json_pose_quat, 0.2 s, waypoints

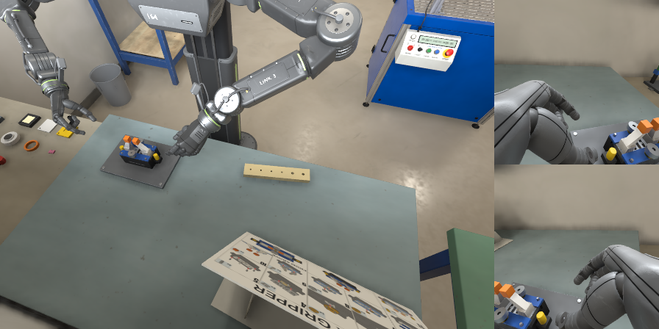R 474 -140 128, -2 76 -65, 100 2 0, 25, tips 12 13 104, 12 65 105, 5 36 62, -8 34 55, -18 33 50. L 468 130 128, 2 -77 -64, -100 -2 0, 25, tips 12 -13 104, 12 -66 105, 6 -37 62, -8 -34 56, -18 -33 50. Base. Camera 809 457 677, -52 -17 -84, -29 96 -1
{"right": {"position": [0.474, -0.140, 0.128], "rotation": [0.300, -0.634, -0.649, -0.295], "gripper": 0.025, "thumb": [0.012, 0.013, 0.104], "index": [0.012, 0.065, 0.105], "middle": [0.005, 0.036, 0.062], "ring": [-0.008, 0.034, 0.055], "little": [-0.018, 0.033, 0.050]}, "left": {"position": [0.468, 0.130, 0.128], "rotation": [0.294, 0.648, -0.634, 0.303], "gripper": 0.025, "thumb": [0.012, -0.013, 0.104], "index": [0.012, -0.066, 0.105], "middle": [0.006, -0.037, 0.062], "ring": [-0.008, -0.034, 0.056], "little": [-0.018, -0.033, 0.050]}, "base": [0.000, 0.000, 0.000]}

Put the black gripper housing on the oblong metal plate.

{"done": true}
